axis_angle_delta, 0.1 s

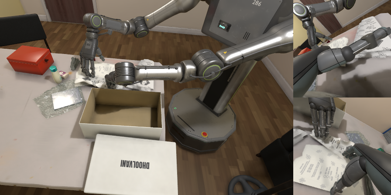R 697 -429 752, -17 -1 -99, 83 54 -15, 114, tips 17 -13 147, 25 125 148, 4 124 149, -15 125 145, -33 123 122. L 696 -190 748, 3 -4 -100, 25 97 -3, 83, tips 146 -24 50, 25 -124 148, 5 -125 149, -15 -125 145, -32 -83 130. Camera 997 336 1367, -46 -49 -74, -78 62 7

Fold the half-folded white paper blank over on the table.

right position: 0.0 0.0 -0.1; rotation: -0.45 0.86 -0.22 0.2; thumb: 0.0 0.0 0.0; index: 0.0 0.0 0.0; middle: 0.1 0.0 0.0; ring: 0.0 0.0 0.0; little: 0.0 0.0 0.0
left position: -0.4 -0.2 -0.7; rotation: -0.98 0.18 0.00 0.6; gripper: 8.3; index: 0.0 0.0 0.0; middle: 0.0 0.0 0.0; ring: 0.0 0.0 0.0; little: 0.2 0.0 -0.1
